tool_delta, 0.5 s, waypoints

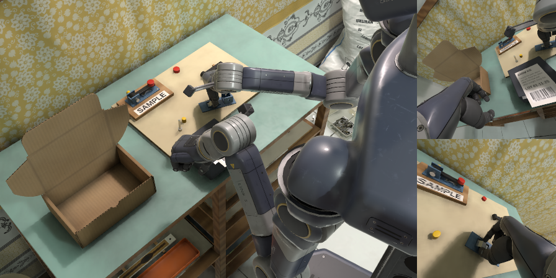R -17 1023 986, 2 100 7, -32 -6 95, 5, tips 15 32 125, 16 60 125, 6 44 72, -10 40 65, -21 39 59. L -60 911 658, 0 100 0, 84 0 -54, 10, tips 15 -29 124, 16 -65 126, 6 -43 74, -10 -40 66, -21 -39 60. Base. Camera 1056, -2 77 63, 100 3 0

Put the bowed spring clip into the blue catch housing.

R500500500500500500505t500496500i500504500m500500500r500500500l500500500 L500500500500500500501t500500500i500500500m500500500r500500500l500500500 B500500500
